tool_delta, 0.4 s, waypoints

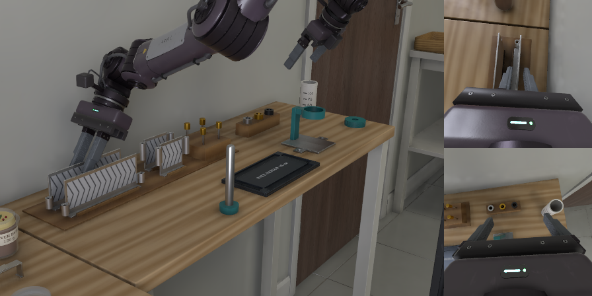R 211 316 1527, -44 82 37, 64 0 77, 110. L -258 437 1083, -35 82 -46, -80 0 60, 24. Base. Camera 503, 1 34 94, 100 -2 0

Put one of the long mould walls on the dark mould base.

R500500500 L500500500500500500476 B500500500
